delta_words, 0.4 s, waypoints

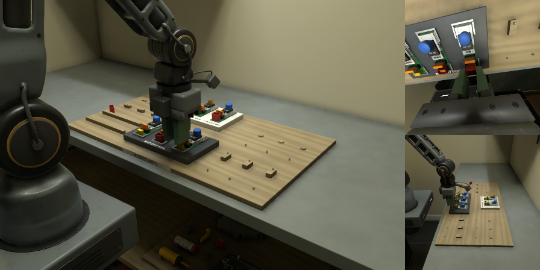R -60 357 751, 0 100 1, 78 1 -63, 18. Base. Camera 426, -1 43 90, 100 2 0

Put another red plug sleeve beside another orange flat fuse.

R down 2 close 6 B500500500
